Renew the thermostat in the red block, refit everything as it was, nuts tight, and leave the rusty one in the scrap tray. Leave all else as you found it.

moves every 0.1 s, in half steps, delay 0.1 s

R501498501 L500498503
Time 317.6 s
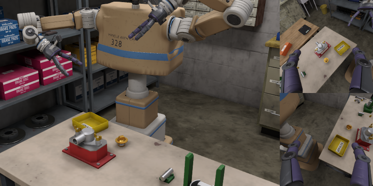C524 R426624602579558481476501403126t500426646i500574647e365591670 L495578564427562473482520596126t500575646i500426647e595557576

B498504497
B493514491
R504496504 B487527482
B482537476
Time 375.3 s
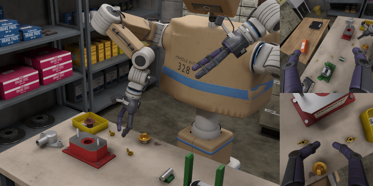C524 R483667538472595488461500592030t500477646i500523646e469563564 L540578466422562495510520597126t500575646i500426647e638557450

hold
R513498507
R528498508500498500500
R551498511500494500500
R571498514501492499500
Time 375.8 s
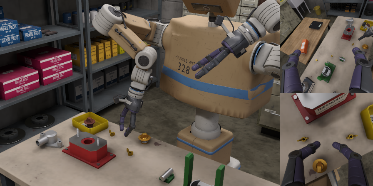C524 R486667539472595487460500591030t500477646i500523646e471563562 L539578466422562495510520597126t500575646i500426647e638557450

R579498517501490499500
R576498517500492500500
R561498513499494499500
R541498510500496497500
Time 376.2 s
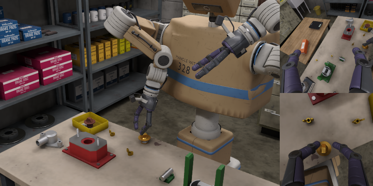C524 R502667542473595486454500589030t500477646i500523646e482563553 L540578466422562495510520597126t500575646i500426647e638557450

R518498507
R507498504500498500500
hold
hold
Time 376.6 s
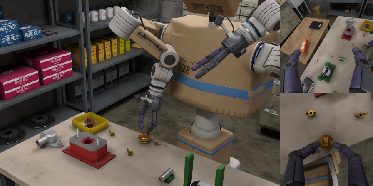C524 R506667543474595486452500588030t500477646i500523646e487563550 L539578466422562495510520597126t500575646i500426647e638556450

R501508501t500505500i500496500
R501520501500498500500
R500526503t500505500i500496500
R500524503t500505500i500496500
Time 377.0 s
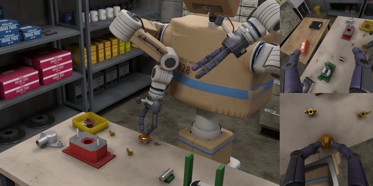C524 R506670543474595486452500588023t500481646i500520646e487565549 L540578466422562495510520597126t500575646i500426647e638556450

R500514503t500505500i500496500
Rt500505500i500496500
Rt500505500i500496500
Rt500501500i500496500
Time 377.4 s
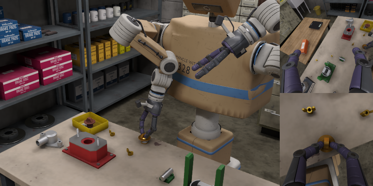C524 R506672543474595485452500588013t500486646i500516646e487569548 L540578466422562495510520597126t500575646i500426647e638556450

Rt500499500i500496500
Rt500505498i500494498
Rt500514494i500484493
Rt500522489i500474486
Rt500522489i500471484
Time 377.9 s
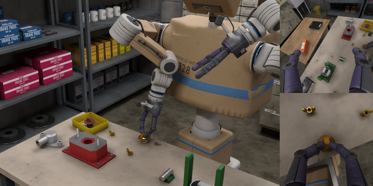C524 R506672543474595486452500588008t500489646i500513646e487569548 L539578466422562495510520597126t500575646i500426647e638556450

Ri500470483
R501496501
R500484500
R494468500500502500500
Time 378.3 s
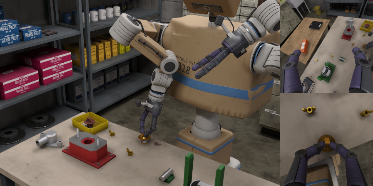C524 R506672543474595486452500588006t500490645i500513646e487568548 L539578466422562495510520597126t500575646i500426647e638556450

R479454496500512497500e472450534
R459446487501526496500e456448550
R434446476503540494500e441458562
R417450470503550494500e441472562
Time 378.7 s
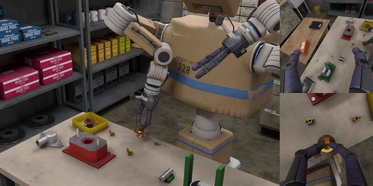C524 R500663540474596490463500593006t500490645i500513646e482560554 L540578466422562495510520597126t500575646i500426647e638556450

R407458466503556494500e453482552
R405462465504558496500
R401468463504558499500
R401474463504558501500
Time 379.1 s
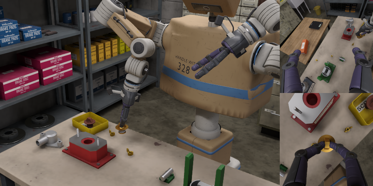C524 R481655532477597503503497600006t500490645i500513646e472556565 L539578466422562495510520597126t500575646i500426647e638556450

R402482465504558504500
R405488465504558507500
R412498469506552508500
R426506475504544507500
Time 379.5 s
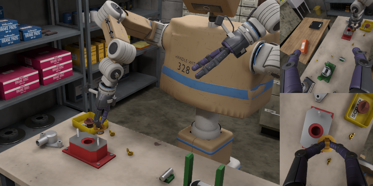C524 R461652524479596517543494590006t500490645i500513646e473559562 L539578466422562495510520597126t500575646i500426647e638556450

R452516483501528507500
R473520490500516506500
R490514499
hold
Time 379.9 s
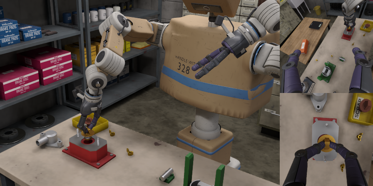C524 R452656520480595523559493580006t500490645i500513646e478568554 L539578466422562495510520597126t500575646i500426647e638556450

hold
R501496504499500501500
hold
hold
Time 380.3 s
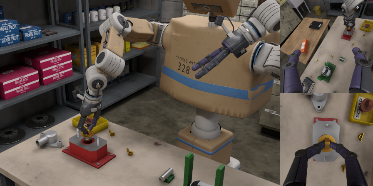C524 R452656520479595522559494580006t500490645i500513646e478569554 L539578466422562495510520597126t500575646i500426647e638556450

hold
hold
R501498504
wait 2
R501508504499502496500
R501518504497502494500
R499526504497502494500t500519490i500470482
